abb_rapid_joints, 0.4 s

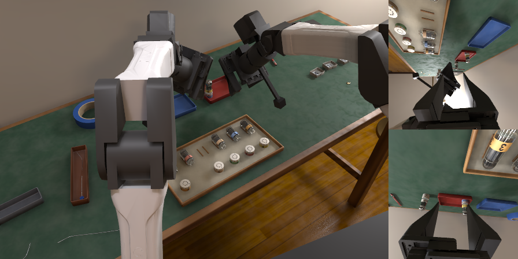R joints 17 54 56 33 94 4, 635 -134 70, 60 11 -79, -20 98 -2, 64. L joints 21 39 67 32 64 -26, 566 40 159, 40 -63 -66, 84 54 0, 45. Camera -59 261 686, 67 -24 -70, -36 -93 -3
T_ROB_R: MoveAbsJ [17.1,53.7,56.0,32.6,94.2,3.9], vmax, fine, tool0;
T_ROB_R: g_MoveTo 63.8;
T_ROB_L: MoveAbsJ [21.3,38.6,66.7,32.4,63.6,-25.7], vmax, fine, tool0;
T_ROB_L: g_MoveTo 44.7;

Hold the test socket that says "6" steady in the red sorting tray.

T_ROB_R: MoveAbsJ [14.6,43.1,58.4,44.9,93.4,1.6], vmax, fine, tool0;
